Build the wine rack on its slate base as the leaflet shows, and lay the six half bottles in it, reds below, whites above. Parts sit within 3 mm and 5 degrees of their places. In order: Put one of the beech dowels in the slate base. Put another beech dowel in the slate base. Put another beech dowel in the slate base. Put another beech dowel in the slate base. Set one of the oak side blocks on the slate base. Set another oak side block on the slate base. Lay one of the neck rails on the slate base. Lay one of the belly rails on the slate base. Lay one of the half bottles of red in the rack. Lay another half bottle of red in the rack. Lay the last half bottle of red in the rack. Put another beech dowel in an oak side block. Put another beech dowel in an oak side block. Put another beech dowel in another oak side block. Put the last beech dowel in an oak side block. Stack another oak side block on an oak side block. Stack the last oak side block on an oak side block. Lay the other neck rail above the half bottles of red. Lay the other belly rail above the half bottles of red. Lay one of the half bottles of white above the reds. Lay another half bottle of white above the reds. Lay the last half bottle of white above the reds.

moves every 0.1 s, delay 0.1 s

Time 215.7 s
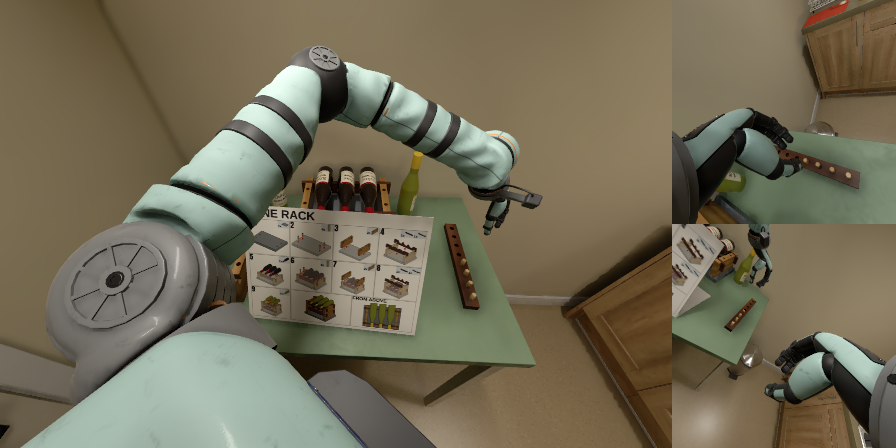C547 R603572251500600500533500594026t512520605i520559605m506559605e608530155 L582604340508597477428490431024t512479605i520443605m505442605e492531341 E542546

L504546479509504502500
L503545482509504502500
L502543484508503502500
L501537486507502501500e518525488
L500531490506502501500
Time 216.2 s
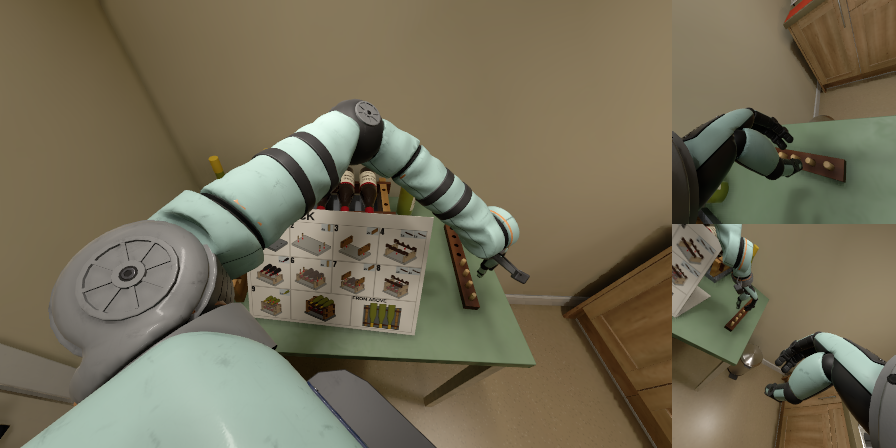C547 R603572251500600500533500594026t512520605i520559605m506559605e608530156 L585629330502600492423497436024t512479605i520443605m505442605e505546336 E542546

L500524492505502501500
L499516494504501501500
L498508497
hold
hold
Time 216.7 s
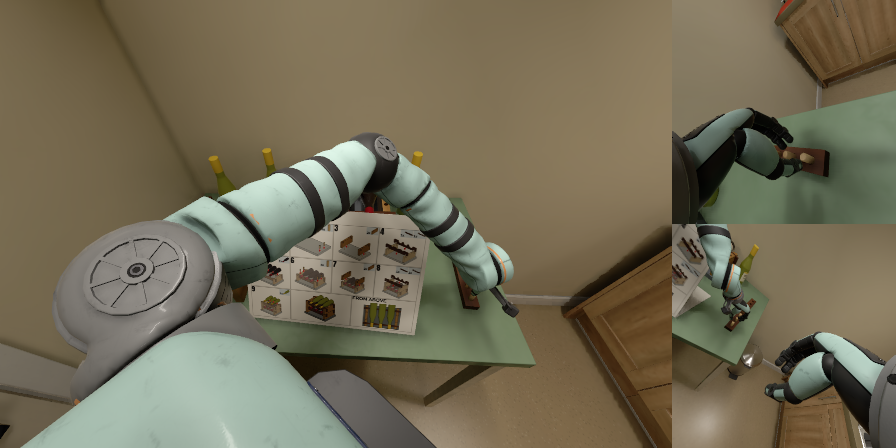C547 R603572251500600500533500594026t512520605i520559605m506559605e608530156 L586642326500600500422500438024t512479605i520443605m505442605e510554332 E542546

L499498500
hold
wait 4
L497499500
hold
hold
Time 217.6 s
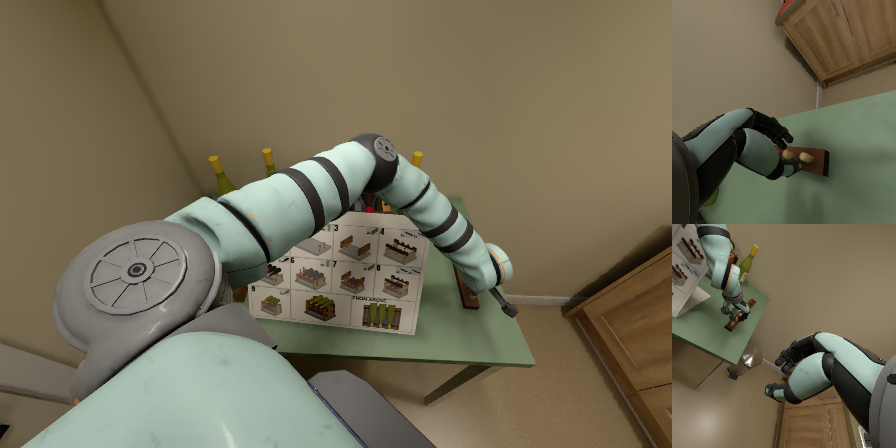C547 R603572251500600500533500594026t512520605i520559605m506559605e608530156 L585642326500600500422501438024t512479605i520443605m505442605e510554332 E542546

hold
L498509499
L497519498499500500500
L497519498
L498514499500500500500
L499506500
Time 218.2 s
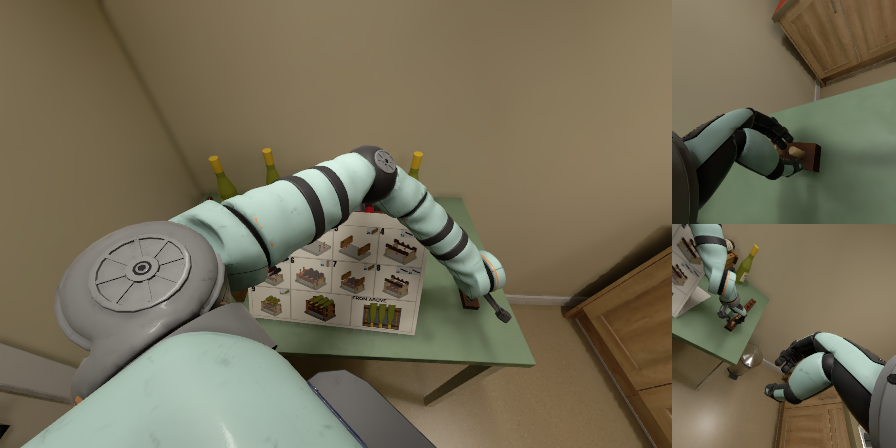C547 R603572251500600500533500594026t512520605i520559605m506559605e608530156 L585648325500600499422500438024t512479605i520443605m505442605e510560331 E542546

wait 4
L498499500
hold
hold
hold
L500498500
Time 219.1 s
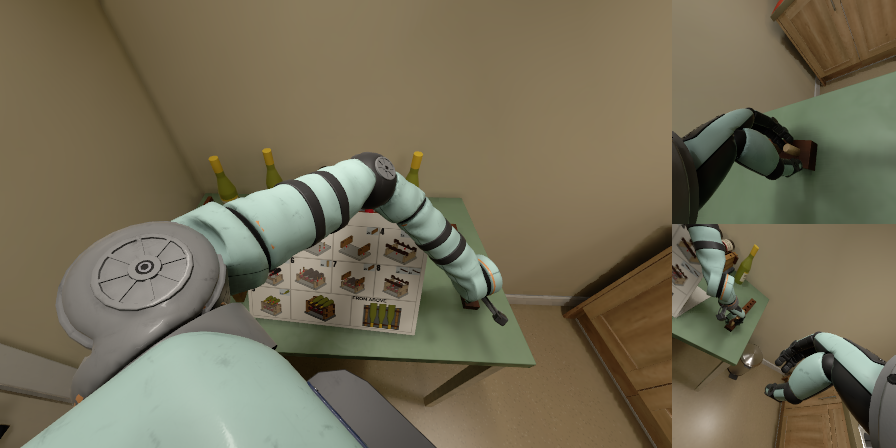C547 R603572251500600500533500594026t512520605i520559605m506559605e608530156 L585650325500600500422500438024t512479605i520443605m505442605e510561331 E542546

hold
L500498499
hold
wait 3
Lt500494500i500504500m500505500
hold
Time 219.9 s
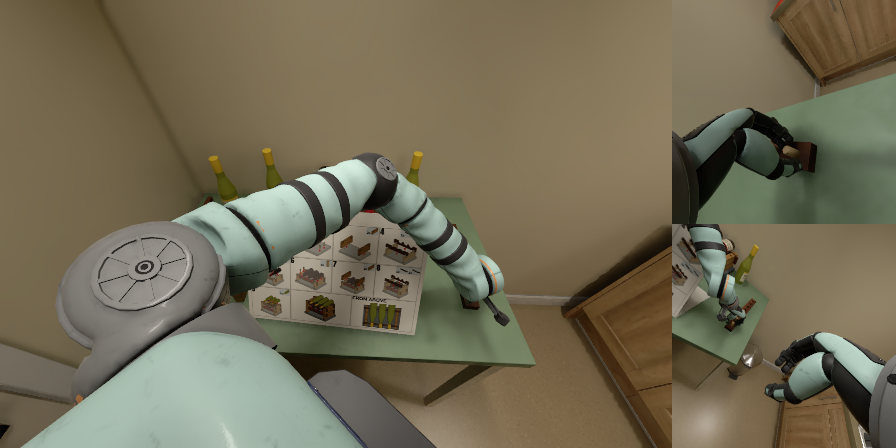C547 R603572251500600500533500594026t512520605i520559605m506559605e608530156 L585650325500600500422500438024t512479605i520443605m505442605e510561331 E542546

Lt500494500i500504500m500505500
Lt500494500i500504500m500505500
Lt500495500i500504500m500505500
Lt500495500i500504500m500505500
Lt500499499i500505500m500501499
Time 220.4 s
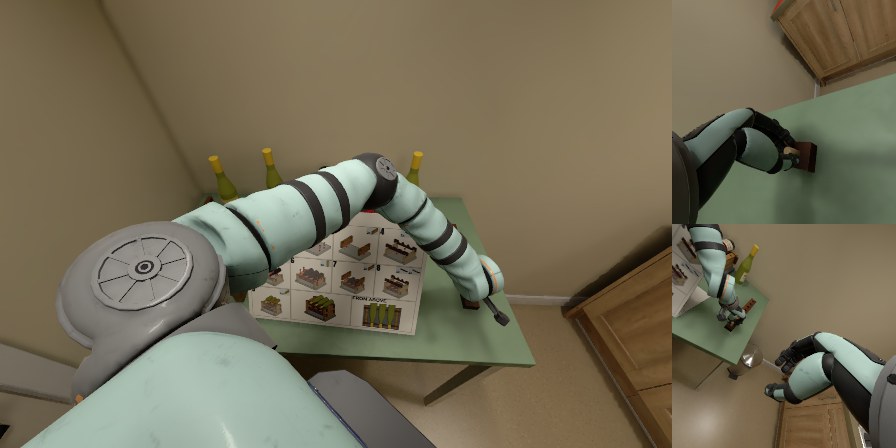C547 R603572251500600500533500594026t512520605i520559605m506559605e608530156 L585650325500600500422500438009t513471605i520449605m505450606e510561331 E542546

Li500505500m500500499
Lt500500499i500505500
Lt500495499i500500499m500503499
Lt501490498i499501499m500505499
Lt502487496i499502498m500506498
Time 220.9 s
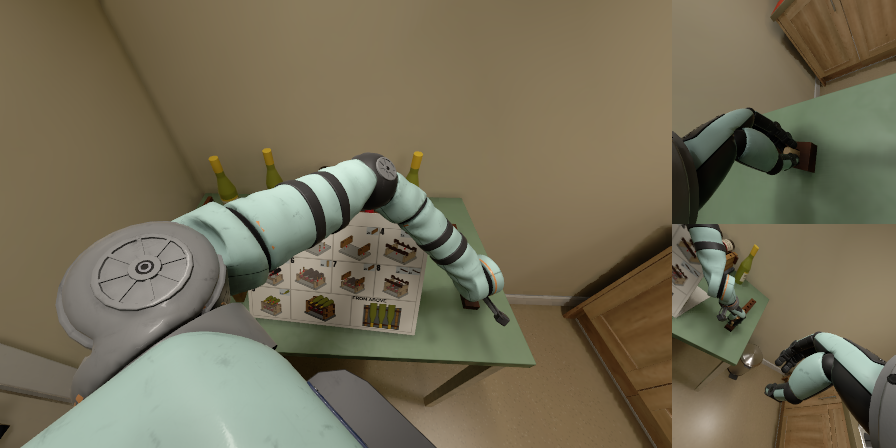C547 R603572251500600500533500594026t512520605i520559605m506559605e608530156 L585650325500600500422500438006t512471604i520454606m505450605e510561331 E542546

L498492500i499504499
L498480501t501490497m499507497e502483502
L499470508497500501500e497474506
L499464521492500503500t500490497i499506498m499508497
L497461531489501503500t500489496
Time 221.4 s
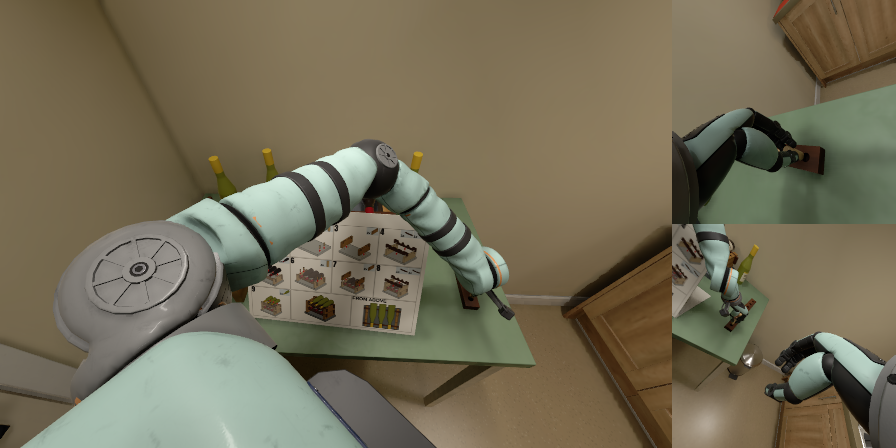C547 R603572251500600500533500594026t512520605i520559605m506559605e608530156 L585643327499600498422498438004t514468604i520453605m505450606e509555332 E542546

L494461538489503502500t500487495m500508496
L489464541489505500500i498505498m500509496
L484468542490506499500t500486495
L478473542493508498500i498506498
L471478541495510497500m500510495
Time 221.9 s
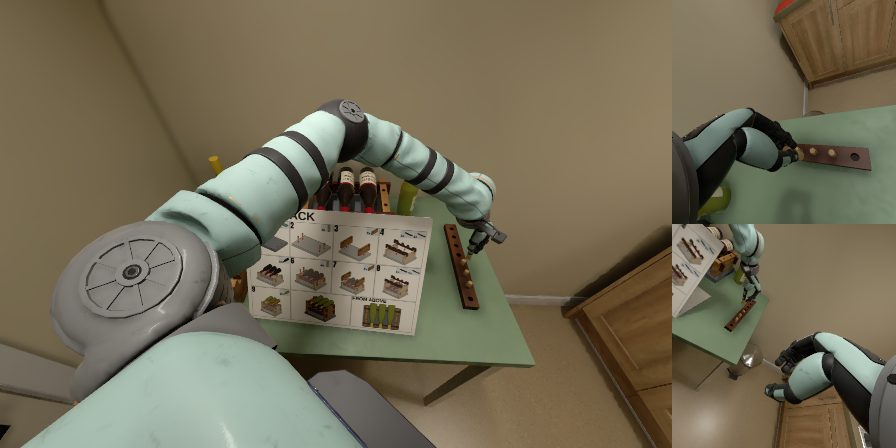C547 R603573251500600500533500594026t512520605i520559605m506559605e608530156 L581624346496598479418485445002t514467604i520454605m505450606e497545341 E542546

L464483538496511497500
L459488534498512496500
L455492530500512496500
L453495526501511496500t499487495
L452499525503510496500
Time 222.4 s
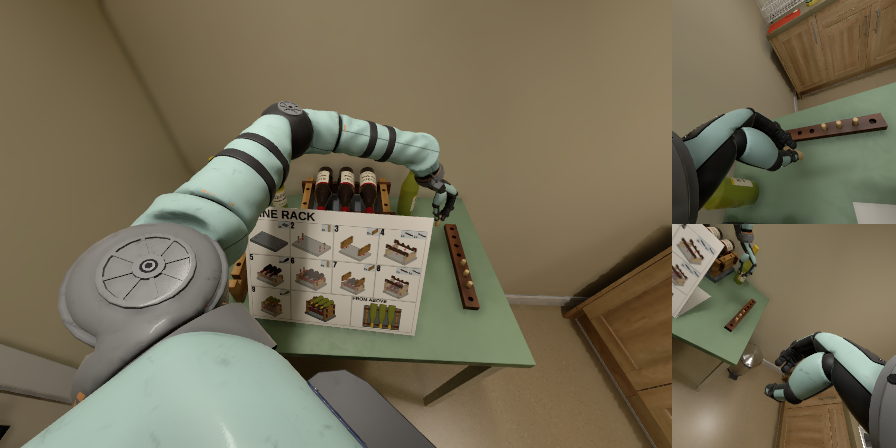C547 R603572251500600500533500594026t512520605i520559605m506559605e608530155 L562616366498597475408488463002t514467604i520454605m505450606e474550349 E542546

L453502525505509496500e462506502
L458505527508508498500
L466508530510506499500
L477509531511504500500
L487509529510502501500
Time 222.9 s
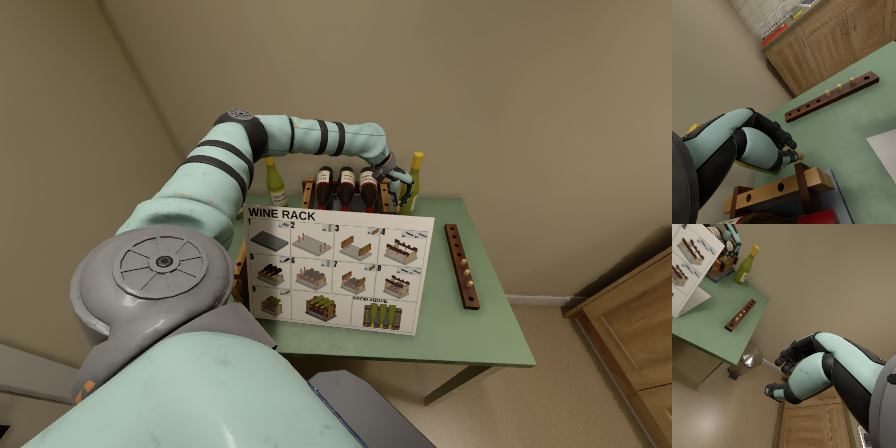C547 R603572251500600500533500594026t512520605i520559605m506559605e609530155 L540618382500599486403497477002t513467604i519454605m505450606e455554351 E542546

L494508522508500501500
L497507514506499500500
L498505507
L499502501
L500499499501500500500
